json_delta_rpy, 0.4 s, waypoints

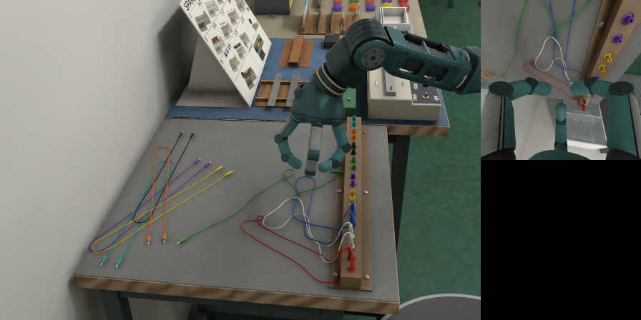R 398 125 98, 11 33 -94, -89 45 5, 35, tips 0 -25 136, 23 13 137, -22 13 137. Base. Camera 349 978 677, 16 -83 -54, -99 -16 -6

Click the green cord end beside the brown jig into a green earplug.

{"arm": {"position": {"x": -6.7, "y": -95.5, "z": -29.1}, "rotation": {"roll": -28.1, "pitch": 4.7, "yaw": 23.0}, "thumb": {"thumb_x": 0.0, "thumb_y": -0.7, "thumb_z": 0.8}, "index": {"index_x": 0.0, "index_y": 0.1, "index_z": -0.1}, "middle": {"middle_x": 0.0, "middle_y": 0.1, "middle_z": -0.1}}, "base": {"forward": 0.2, "left": 0.0, "turn_left": -0.1}}
